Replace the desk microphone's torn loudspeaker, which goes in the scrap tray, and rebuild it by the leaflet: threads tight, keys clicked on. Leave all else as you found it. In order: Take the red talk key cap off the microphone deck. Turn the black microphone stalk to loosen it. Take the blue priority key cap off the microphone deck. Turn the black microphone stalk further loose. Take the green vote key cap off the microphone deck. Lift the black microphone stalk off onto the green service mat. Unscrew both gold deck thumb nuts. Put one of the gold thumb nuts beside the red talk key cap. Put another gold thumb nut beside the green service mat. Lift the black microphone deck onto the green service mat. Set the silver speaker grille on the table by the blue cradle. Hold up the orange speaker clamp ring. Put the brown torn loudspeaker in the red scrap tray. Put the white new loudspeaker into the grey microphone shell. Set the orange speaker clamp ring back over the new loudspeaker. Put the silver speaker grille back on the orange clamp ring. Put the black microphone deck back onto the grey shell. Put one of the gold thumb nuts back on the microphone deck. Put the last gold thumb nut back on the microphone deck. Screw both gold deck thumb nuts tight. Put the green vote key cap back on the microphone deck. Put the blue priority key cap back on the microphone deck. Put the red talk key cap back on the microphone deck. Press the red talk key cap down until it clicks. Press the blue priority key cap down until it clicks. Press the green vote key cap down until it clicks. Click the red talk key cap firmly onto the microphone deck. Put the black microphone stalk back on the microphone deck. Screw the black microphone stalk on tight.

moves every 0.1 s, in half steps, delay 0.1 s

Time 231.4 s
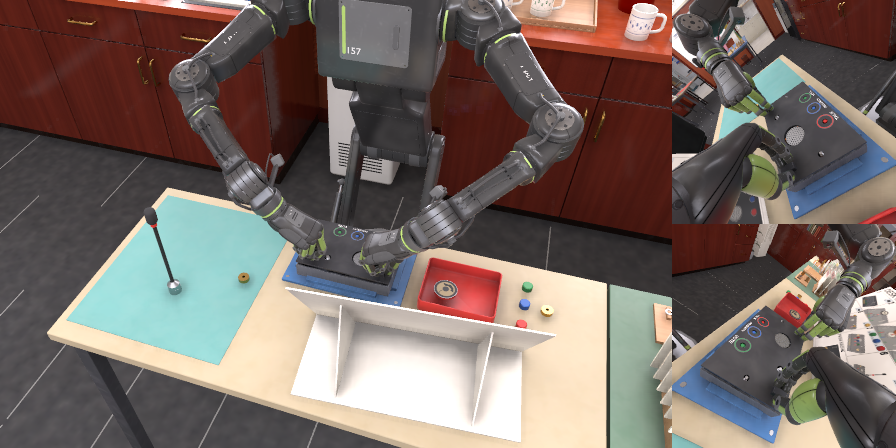C544 R482731467501600506594501466007t516536624i524557626m507557625r490543556l478542551e423664534 L523730455502600507594501467006t515464624i523442625m506442625r490457556l478458551e604663481

L499502502
R499498502
hold
hold
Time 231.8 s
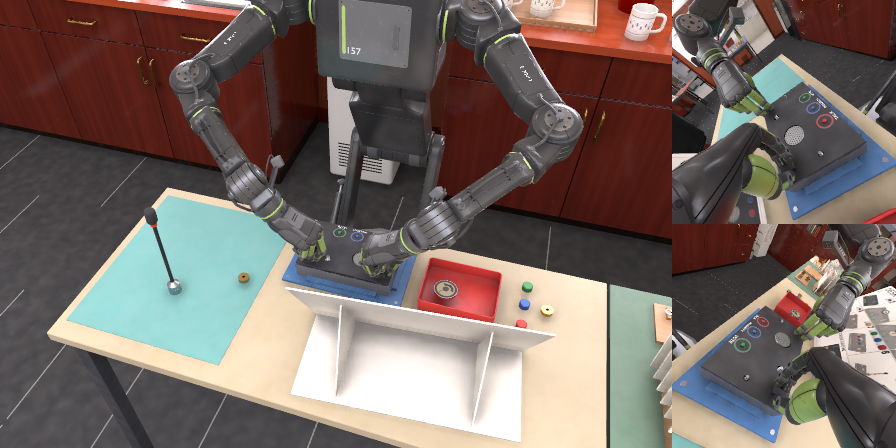C544 R481731468501600506594501466007t516536624i524557626m507557625r490543556l478542551e423664534 L522731455502600507594501467006t515464624i523442625m506442625r490457556l478458551e604663481

R501498503 L501498503
R501500503501500498500 L501500503
R501502503 L500502500
R499504502t501515495i498490496m499494497 L500504500t501485495i499509497m500507497
Rt500505499i499497499m500498499 Lt500495498i500503499m500502499
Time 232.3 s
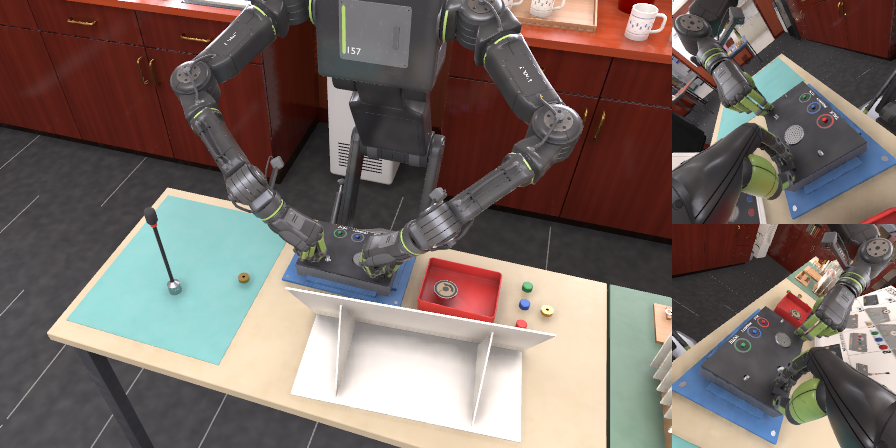C544 R482732468502600506594500466007t516535624i524557626m507557625r490543556l478542551e424665534 L523732455502600507595501467007t515464624i523442625m506442625r490457556l478458551e604663481

R499500502t500499500i500501500m500501500 L500500504t500501500i500499500m500499500
Rt500497500i500503500m500503500 Lt500503500i499497500m500497500
Rt500495500i500505500m500505500 Lt500505500i499495500m500495500
Rt500492500i500509499m500508500r500498503l500498504 L499498502t500508500i500492500m500492500r500502504l500502504
